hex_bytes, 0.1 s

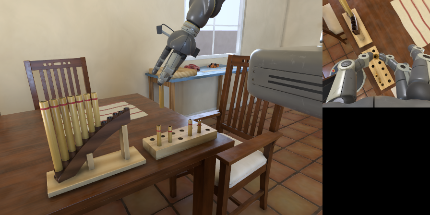R 0 125 704, -52 85 0, -1 -1 100, 11, tips 0 -19 175, 30 94 176, 0 15 178, -30 95 176. Camera 402, -1 32 95, 100 3 0

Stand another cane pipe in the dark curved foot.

90C77C80183B8067AEFFF800800800800800800800800800800800800
